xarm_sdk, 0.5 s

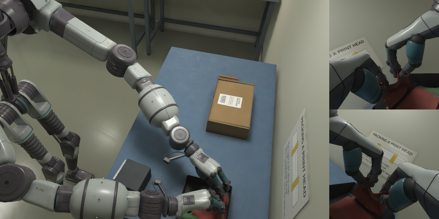R 997 -272 941, 61 21 -76, 72 26 64, 0, tips 23 57 150, 30 75 156, 5 70 156. L 999 -198 941, 56 -30 -77, -69 35 -64, 0, tips 23 -55 150, 30 -74 156, 6 -70 155. Base. Camera 950 -733 1939, -20 65 -74, 96 29 0
right.set_servo_cartesian([996.5, -272.3, 940.6, 139.9, 0.5, 109.3])
right.set_gripper_position(0)
right.move_thumb(23.4, 56.7, 149.9)
right.move_index(29.9, 74.9, 156.3)
right.move_middle(5.3, 69.9, 155.7)
left.set_servo_cartesian([998.8, -198.1, 941.0, -140.3, -0.6, -117.3])
left.set_gripper_position(0)
left.move_thumb(22.8, -55.3, 150.0)
left.move_index(29.9, -74.4, 156.1)
left.move_middle(5.8, -69.8, 154.9)
base.move(0.0, 0.0, 0.0)

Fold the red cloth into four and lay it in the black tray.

right.set_servo_cartesian([968.6, -272.6, 928.1, 141.6, 0.4, 108.2])
right.move_thumb(25.0, 66.1, 145.8)
right.move_index(29.5, 68.5, 154.6)
right.move_middle(5.8, 68.7, 154.7)
left.set_servo_cartesian([974.5, -196.4, 929.3, -141.7, -0.6, -118.5])
left.move_thumb(25.1, -65.9, 145.8)
left.move_index(29.4, -68.4, 155.1)
left.move_middle(6.1, -68.6, 154.9)
base.move(0.1, 0.1, 0.0)
